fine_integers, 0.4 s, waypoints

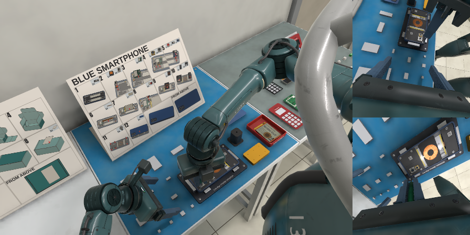R 345 -82 883, 0 0 -100, -53 -85 0, 12. L 403 9 867, -16 -62 -76, -97 26 0, 100. Base. Camera 151 191 1525, 46 -48 -75, -77 -64 -7
34544,-8239,88313,-30192,8638,-11,1223,40263,922,86705,15416,-20057,5641,9986,0,0,0

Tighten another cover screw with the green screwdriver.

34542,-8241,88314,-30247,8413,-11,0,40335,887,86696,15445,-19937,5685,9986,-49,-29,-2
